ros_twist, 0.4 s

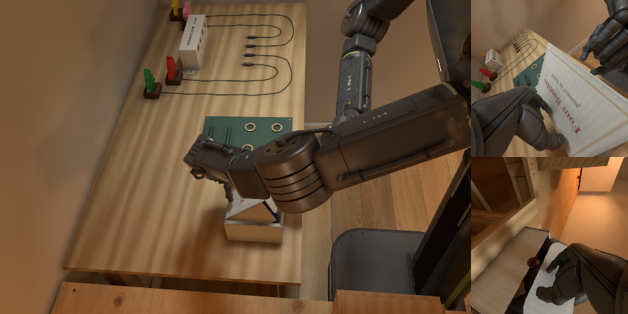R 387 37 124, 73 -25 -63, 28 96 -5, 16, tips 13 19 104, 12 59 105, 5 36 63, -8 34 56, -18 32 50. L 507 78 119, -9 26 -96, -1 97 26, 25, tips 13 -13 105, 12 -65 105, 5 -36 62, -8 -34 56, -18 -33 51. Base. Camera 344 646 983, 15 -61 -78, -99 -12 -10

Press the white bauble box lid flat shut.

right_twist: {linear: {x: -0.006, y: -0.002, z: -0.043}, angular: {x: 0.01, y: -0.02, z: 0.00}}
right_gripper: {position: 0.017}
right_thumb: {thumb_x: 0.000, thumb_y: 0.000, thumb_z: 0.000}
right_index: {index_x: 0.001, index_y: 0.004, index_z: 0.004}
right_middle: {middle_x: 0.000, middle_y: 0.000, middle_z: 0.000}
right_ring: {ring_x: 0.000, ring_y: 0.000, ring_z: 0.000}
right_little: {little_x: 0.000, little_y: 0.000, little_z: 0.000}
left_twist: {linear: {x: -0.009, y: 0.002, z: -0.015}, angular: {x: -0.01, y: 0.02, z: 0.02}}
left_gripper: {position: 0.025}
left_thumb: {thumb_x: 0.000, thumb_y: 0.000, thumb_z: 0.000}
left_index: {index_x: 0.000, index_y: 0.000, index_z: 0.000}
left_middle: {middle_x: 0.000, middle_y: 0.000, middle_z: 0.000}
left_ring: {ring_x: 0.000, ring_y: 0.000, ring_z: 0.000}
left_little: {little_x: 0.000, little_y: 0.000, little_z: 0.000}
cmd_vel: {linear: {x: 0.000, y: 0.000}, angular: {z: 0.000}}
